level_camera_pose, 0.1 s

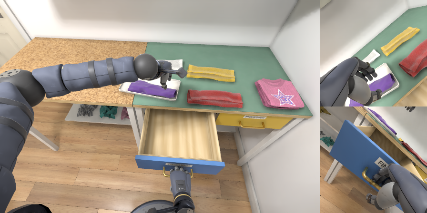R 58 711 160, -1 97 26, -2 -26 97, 24, tips 15 29 124, 22 67 126, 4 69 126, -12 65 122, -28 67 109. L 27 449 482, 13 98 14, -28 17 -94, 31, tips 15 -24 124, 21 -69 125, 4 -69 126, -12 -70 121, -28 -72 110. Base. Head 5 52. Camera 1402, 0 79 62, 100 0 0
R515678290499597526498474597024t500500500i500500500m500500500r500500500l500500500 L507612370513598514472517406031t500500500i500500500m500500500r500500500l500500500 B500500500 E500500

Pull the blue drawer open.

R515674289499597524498476597024t500501499i500498499m500504500r500499500l500499500 Lm500500499r499500500
